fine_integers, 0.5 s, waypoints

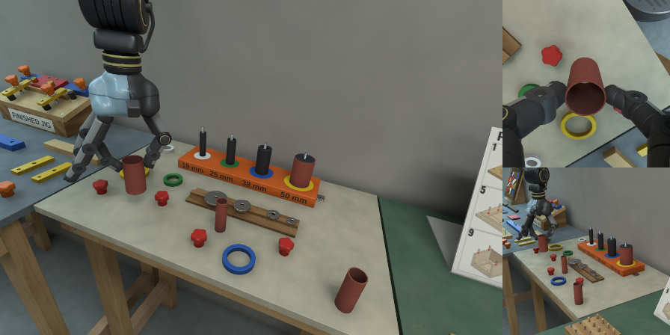R 485 -112 114, -2 2 -100, -54 84 3, 36, tips 0 -31 175, 30 103 173, 0 27 177, -30 96 176. Camera 49 -370 384, 87 2 -49, 9 -99 12
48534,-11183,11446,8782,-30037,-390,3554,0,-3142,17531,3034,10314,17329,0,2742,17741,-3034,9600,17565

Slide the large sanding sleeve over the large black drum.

55065,-21274,16532,8647,-30078,-388,2086,0,-1946,17187,3034,10810,16985,0,832,17103,-3034,9489,17600
